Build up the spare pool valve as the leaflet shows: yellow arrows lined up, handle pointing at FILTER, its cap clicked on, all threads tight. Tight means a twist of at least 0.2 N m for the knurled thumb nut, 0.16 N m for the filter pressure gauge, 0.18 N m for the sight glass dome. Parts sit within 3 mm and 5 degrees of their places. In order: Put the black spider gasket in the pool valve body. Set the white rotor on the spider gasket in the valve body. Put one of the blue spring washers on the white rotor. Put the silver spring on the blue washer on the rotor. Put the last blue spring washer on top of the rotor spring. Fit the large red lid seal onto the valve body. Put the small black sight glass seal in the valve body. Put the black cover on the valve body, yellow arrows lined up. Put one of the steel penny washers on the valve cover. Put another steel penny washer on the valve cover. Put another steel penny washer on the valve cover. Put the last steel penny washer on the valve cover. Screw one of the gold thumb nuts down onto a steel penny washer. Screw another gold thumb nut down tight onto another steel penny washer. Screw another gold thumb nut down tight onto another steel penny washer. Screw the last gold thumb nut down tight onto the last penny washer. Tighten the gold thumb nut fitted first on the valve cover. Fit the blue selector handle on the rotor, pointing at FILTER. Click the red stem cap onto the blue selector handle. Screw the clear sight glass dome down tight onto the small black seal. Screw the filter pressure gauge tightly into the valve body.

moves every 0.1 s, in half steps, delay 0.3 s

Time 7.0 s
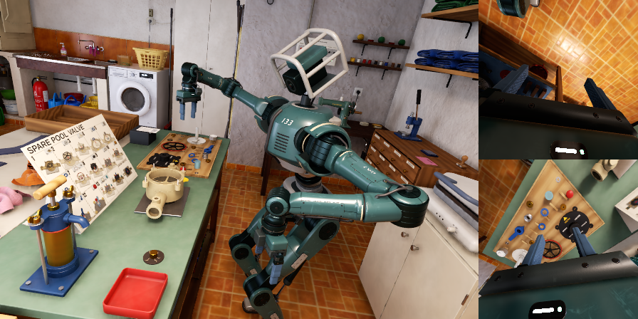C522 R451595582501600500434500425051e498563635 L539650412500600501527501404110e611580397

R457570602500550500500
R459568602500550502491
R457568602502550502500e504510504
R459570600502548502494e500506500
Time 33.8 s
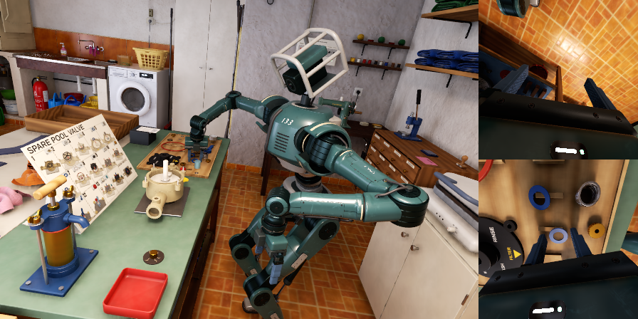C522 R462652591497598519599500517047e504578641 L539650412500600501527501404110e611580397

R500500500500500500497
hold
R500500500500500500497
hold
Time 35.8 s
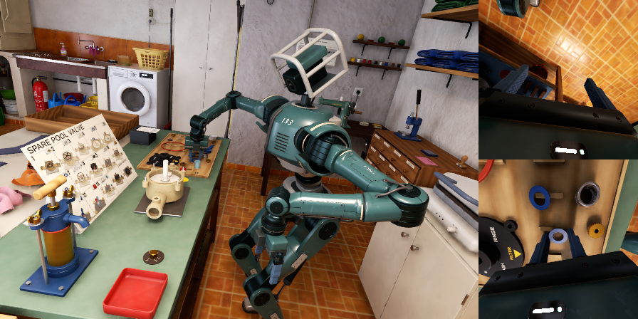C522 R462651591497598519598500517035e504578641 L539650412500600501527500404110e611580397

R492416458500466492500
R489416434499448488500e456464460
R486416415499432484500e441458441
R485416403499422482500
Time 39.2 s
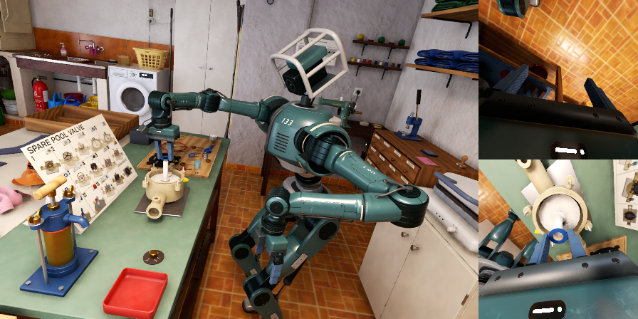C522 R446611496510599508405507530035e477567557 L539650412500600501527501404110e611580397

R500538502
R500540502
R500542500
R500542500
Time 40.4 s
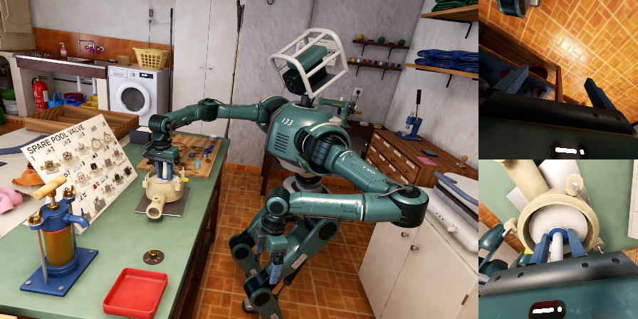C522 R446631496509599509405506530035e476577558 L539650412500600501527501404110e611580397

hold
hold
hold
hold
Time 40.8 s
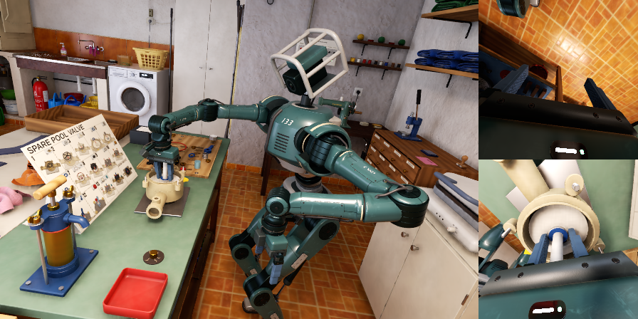C522 R446632496510599509405507530044e476577558 L539650412500600501527501404110e611580397

R500496500
R500482500
R500464500
R500444500
R500430500
R500426498
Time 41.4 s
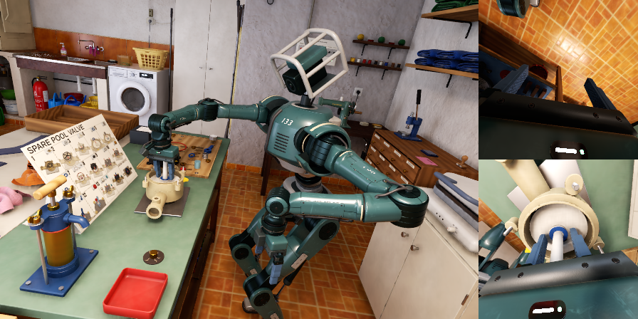C522 R446629496510599509405507530046e476576558 L539650412500600501527500404110e611580397

R500428498
R500444500
R498462502
R500480508
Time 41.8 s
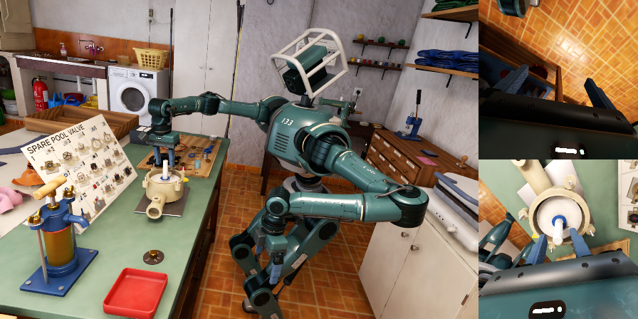C522 R446615496510599509405507530046e477569557 L539650412500600501527500404110e611580397

R505492522500502502500
R510498546500506502500
R516500571498510502500
R521502591498512502500e484496611
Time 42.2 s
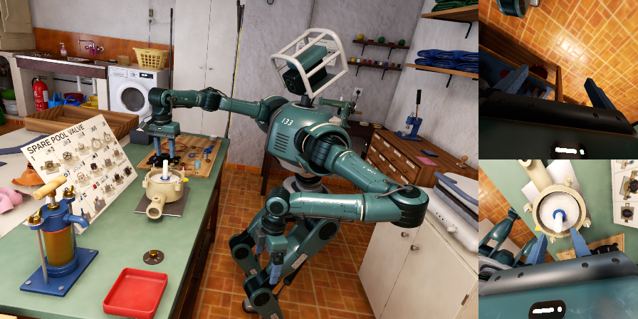C522 R446608497510599509405507530046e477565557 L539650412500600501527501404110e611580397

R525502605498512502500
R528500611498514502500
R528502615498514502500
R526508615500514502500
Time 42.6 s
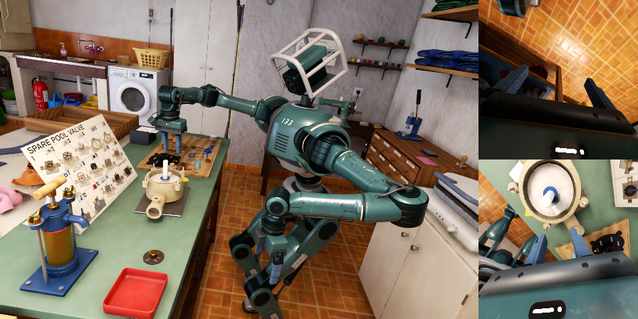C522 R450608513507599507407504536046e474565575 L539650412500600501527501404110e611580397

R526518615500514502500
R526528615498514500500
R526540615498514500500
R526548615498516502500
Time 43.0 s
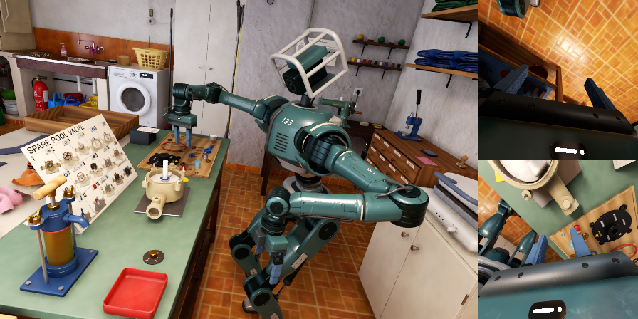C522 R456609537505600505411502546046e477566601 L539650412500600501527501404110e611580397

R528552613498516502500
R526552611498514502500
R526550611498514502500
R526550613498514502500
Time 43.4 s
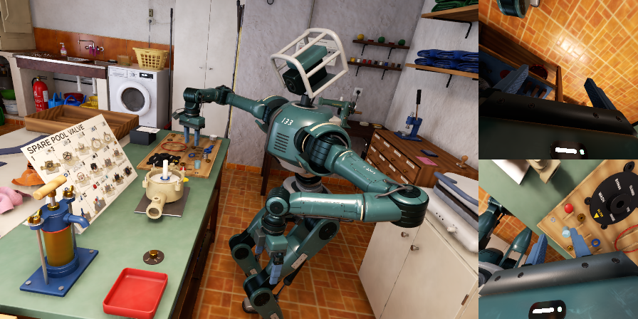C522 R462618561503600503417501555046e488571625 L539650412500600501527501404110e611580397

R526550613498514502500
R526552609498512502500
R523550601498512502500
R518546583500510502500
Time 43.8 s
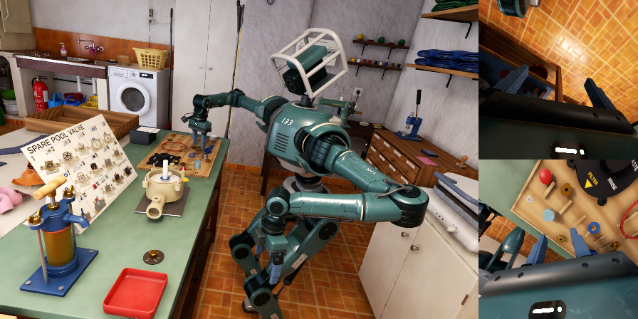C522 R468630587502600501424501565046e512577647 L539650412500600501527501404110e611580397

R513538559500508502500
R508528536
R503514516500502500500
R500506504
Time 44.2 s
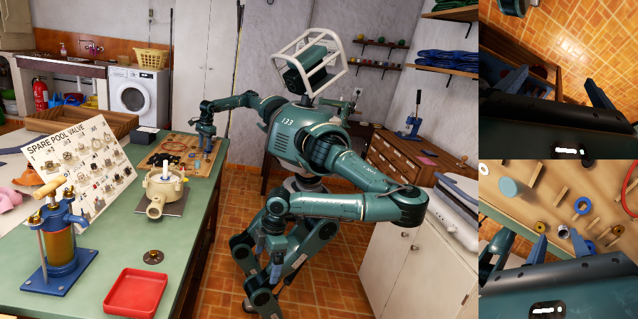C522 R472639604500600500428500569046e527577653 L539650412500600501527501404110e611580397

hold
hold
hold
R500506500
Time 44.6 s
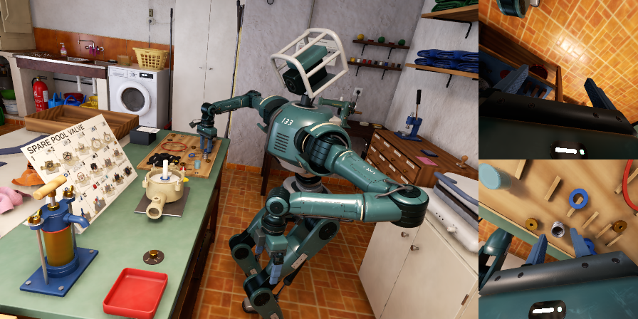C522 R473642607500600499429500570046e531577654 L539650412500600501527501404110e611580397

R502512500
R502524500500502500500
R502532500
R502534502
R502528502
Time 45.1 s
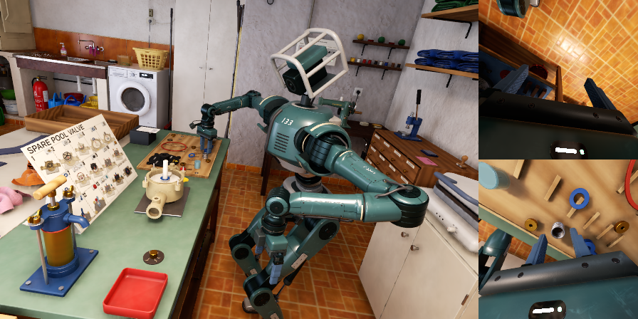C522 R473643607500600499429500571046e530577654 L539650412500600501527500404110e611580397

R500520500
R500510500
R500504498
hold
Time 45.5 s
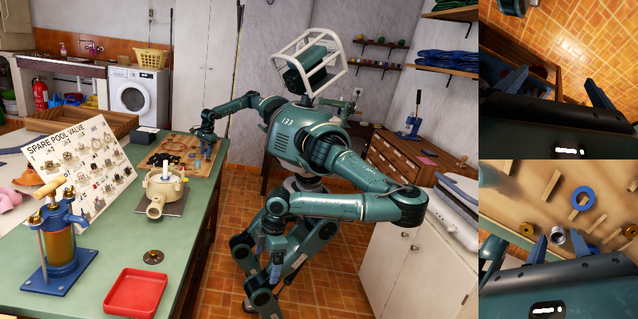C522 R473650607500600500430500571046e530577654 L539650412500600501527500404110e611580397

hold
R500500500500500500473
hold
hold
hold
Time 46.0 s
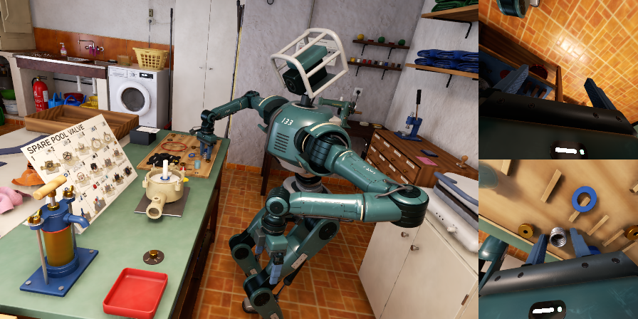C522 R473651607500600500430500571046e529578654 L539650412500600501527501404110e611580397

hold
hold
hold
hold
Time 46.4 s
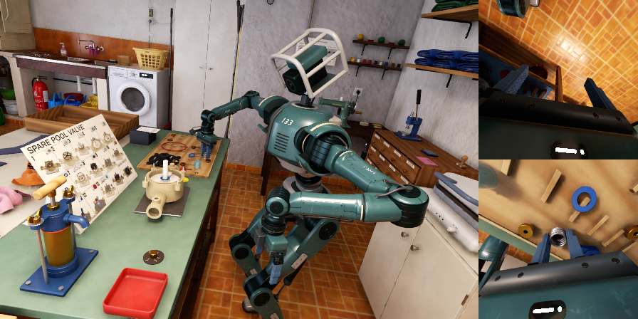C522 R473651607500600500430500571031e529578654 L539650412500600501527501404110e611580397

R500496500
R500490500
R500474500
R498456500
R498440496
R495426486500498500500
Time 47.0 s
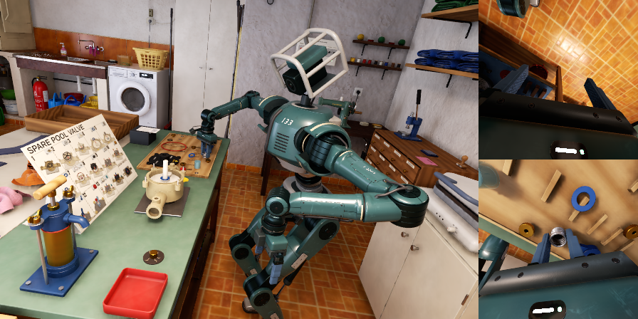C522 R473649607500600500430500571031e529578654 L539650412500600501527500404110e611580397

R492420464500494500500
R485420441502492500500
R480420415502490500500
R475420399500488498500e401484453 Le500500498
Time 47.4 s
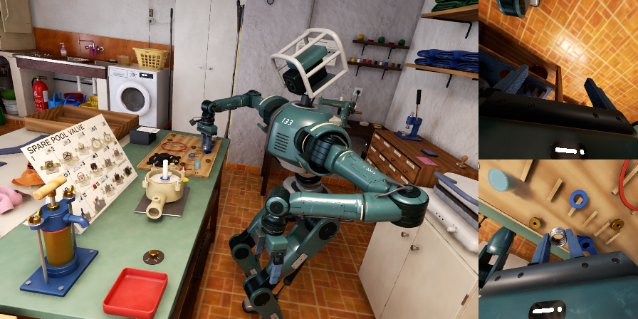C522 R473636605499600499429500570031e530577654 L539650412500600500527500404110e611580397

R474422391500486498500
R474426389500486500500
R476444387500486500500
R474458389500488500500
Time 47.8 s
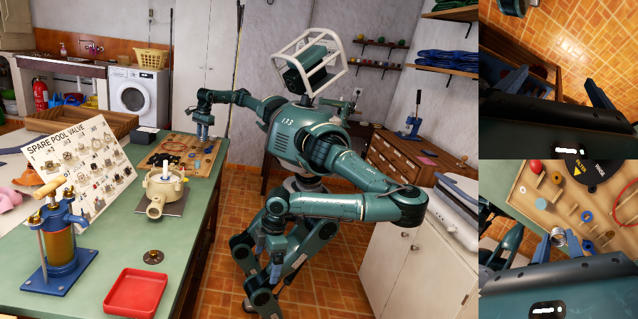C522 R468619587500600500424500564031e515576648 L539650412500600500527500404110e611580397

R474476387500488500500e425474414
R472490387500486502500
R474498389500486502500
R474500389498486500500
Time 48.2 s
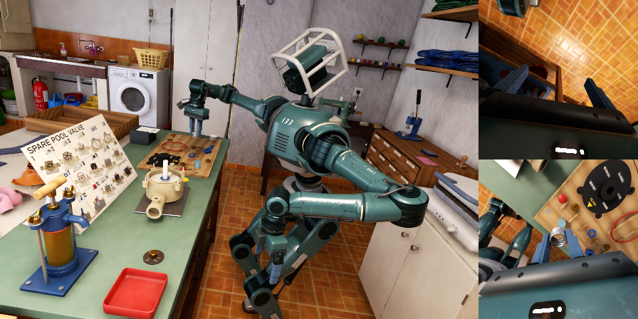C522 R462607563501600500418500557031e494570632 L539650412500600500527500404110e611580397

R474502387498486500500
R474502387498486500500
R472502389500486502500
R472500389500486502500
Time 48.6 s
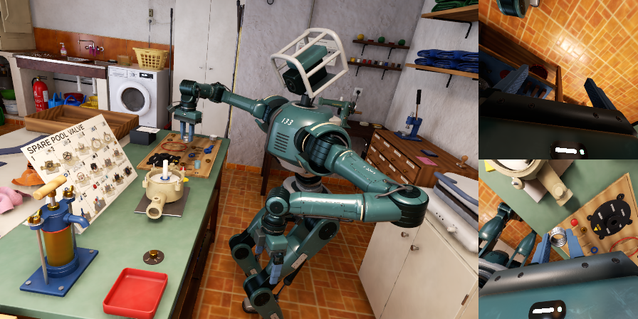C522 R457607539501600500412501548031e481567612 L539650412500600500527500404110e611580397

R472500389500486502500
R474502393498486500500
R477502409498488502500
R480500429498492502500
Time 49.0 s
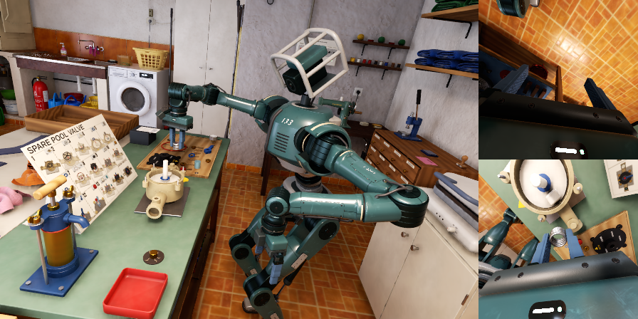C522 R451606516501600501408500539031e474566588 L539650412500600500527500404110e611580397

R486498455
R491500478500498502500
hold
R498500498500498500500
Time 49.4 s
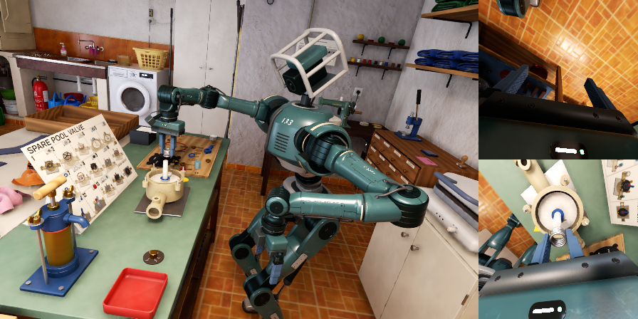C522 R447607498501600501405501532031e475565567 L539650412500600500527500404110e611580397

R500500500
hold
hold
R500502502
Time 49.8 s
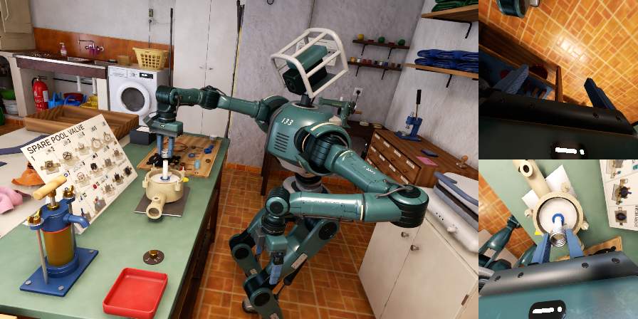C522 R446607496500600501405500531031e476565563 L539650412500600500527500404110e611580397

R500504502
R500510502
R500514502
R502514502498502498500
R500512502
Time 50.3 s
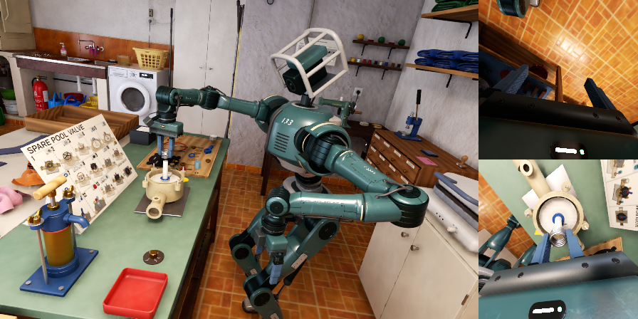C522 R446607496501600501405500531031e476565564 L539650412500600501527501404110e611580397

R500516502500500500500
R500522500
R502530500
R500538500
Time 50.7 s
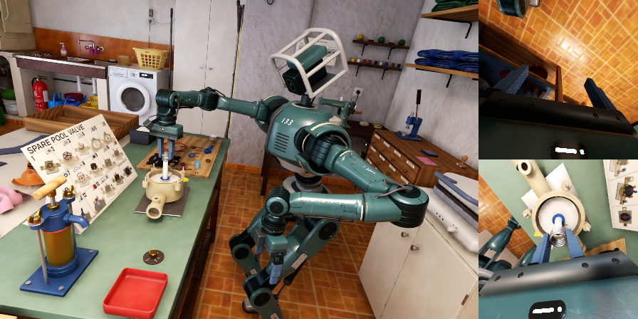C522 R446611497501600500405501531031e475567565 L539650412500600501527500404110e611580397

R500540502
R500540500
R500538500
R500540500
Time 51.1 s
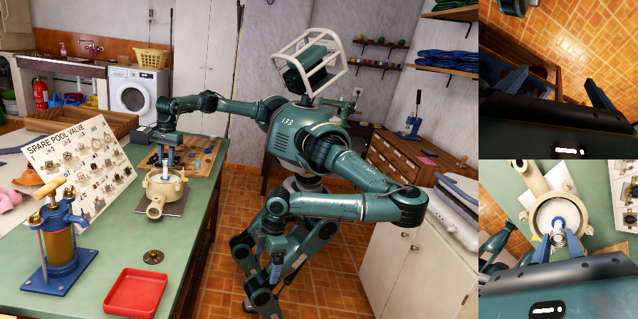C522 R446618497501600500405501531031e474571566 L539650412500600501527501404110e611580397

R500534500
R500528500
R500518500
R500510500
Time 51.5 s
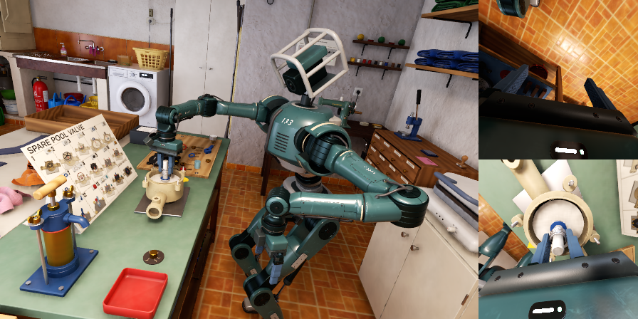C522 R446625497501600500405501531031e474574566 L539650412500600501527501404110e611580397

hold
hold
R500502500500500500510
hold
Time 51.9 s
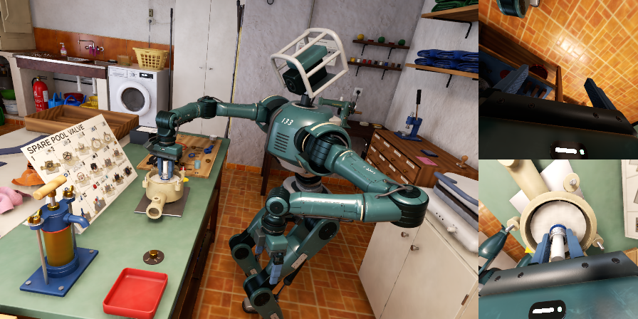C522 R446629497501600500405501531031e474576566 L539650412500600501527500404110e611580397

hold
hold
R500496500
R500492500
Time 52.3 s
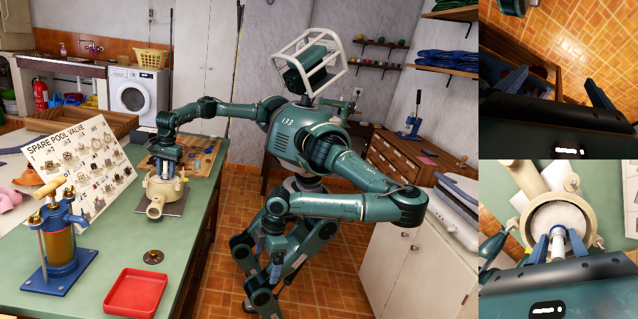C522 R446629497501600500405501531041e474576566 L539650412500600501527500404110e611580397

R500480500
R500464500
R500446500
R500432500
R500430500
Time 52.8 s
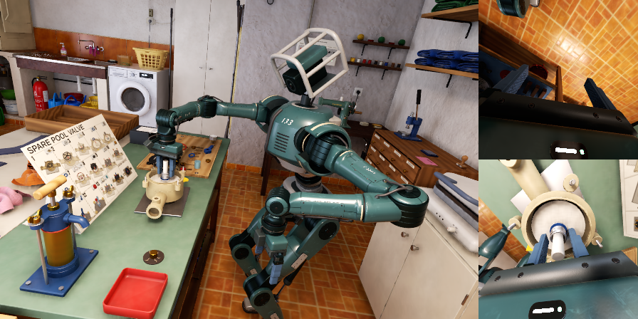C522 R446626497501600500405501531041e474575566 L539650412500600501527500404110e611580397

R500440500
R500458502
R500474504
R501490518502502498500
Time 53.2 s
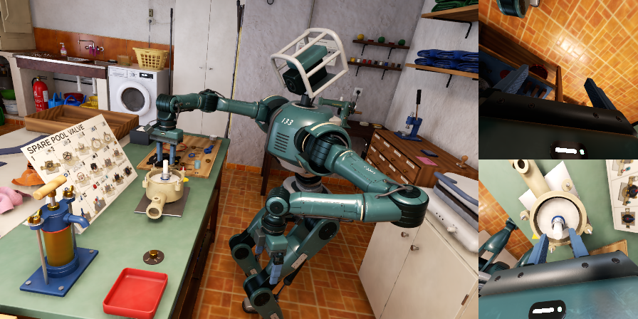C522 R446612497501600500405501531041e475569565 L539650412500600501527500404110e611580397

R502496540502504498500
R503500568502506498500
R505500592504508496500
R506502608506510496500e499496596
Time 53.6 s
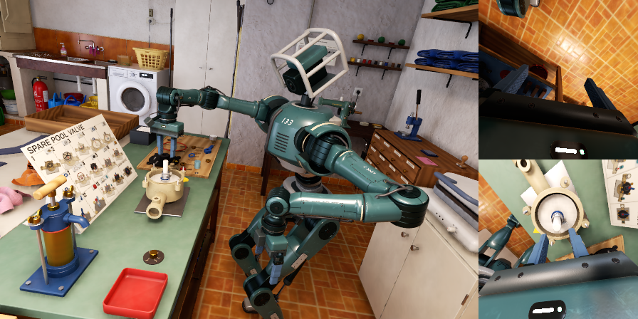C522 R447608499502600501405501532041e475565566 L539650412500600501527501404110e611580397

R506502618508512496500
R508506620508512496503
R508516620508510496500
R506532620508510494500
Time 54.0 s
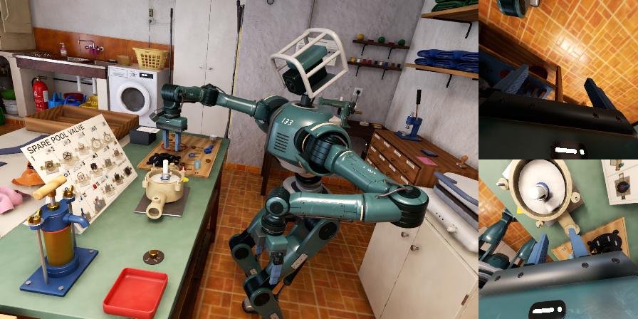C522 R448608519503600503407502538041e474566583 L539650412500600501527501404110e611581397

R506544620508510494500
R506550620508512496500
R508552618508512498500
R508554620508510496500
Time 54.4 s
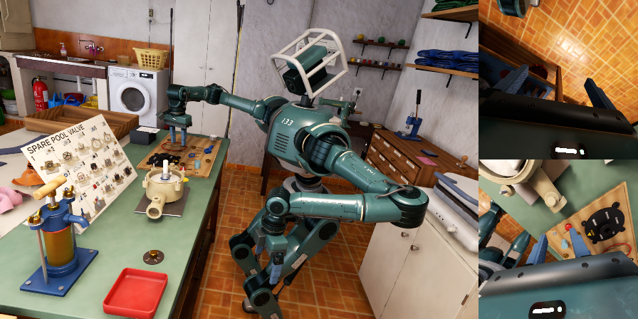C522 R449612544507599508411503545044e478568604 L539650412500600501527501404110e611581397

R506554620508510496503
R506554618508510498500
R506554618508510498500
R506554614508510498500
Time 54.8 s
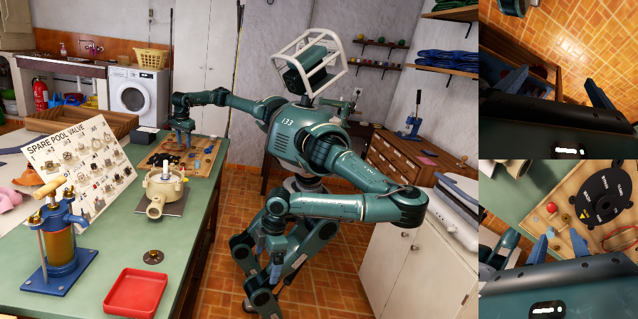C522 R451624570510599512415502552044e486573623 L539650412500600501527501404110e611581397

R506554608506510498500e546508546
R505550590506508498500
R503540564504506500500
R502530538504504500500
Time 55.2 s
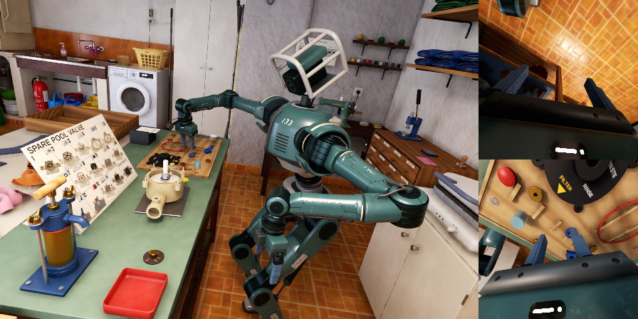C522 R453635594513598516419501559047e498578636 L539650412500600501527501404110e611581397

R501516516
R500506504
hold
hold
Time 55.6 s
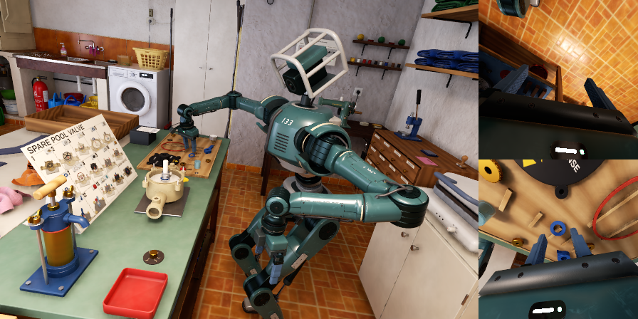C522 R454643606515597518421500562047e504579642 L539650412500600501527501404110e611581397

hold
R500504500502500498500
R500510500504500496500
R502520500508500494500
R504528502512500491500
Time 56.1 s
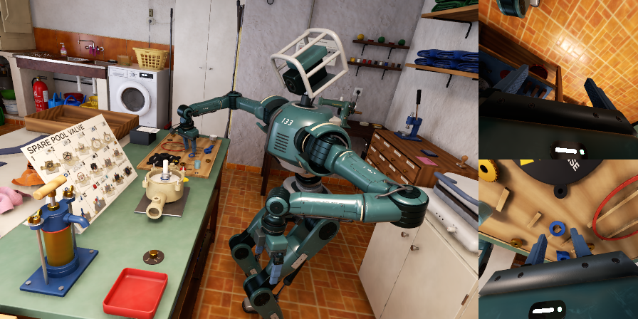C522 R454643606515597519421500562047e504579642 L539650412500600501527500404110e611581397

R506530504510500493500
R506526506
R504518506
R502512504500500500500
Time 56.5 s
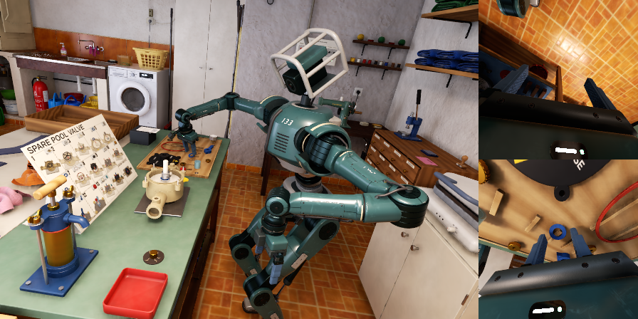C522 R454648606520595525421500562047e501580639 L539650412500600501527500404110e611581397

hold
hold
R500500500500500500497
hold
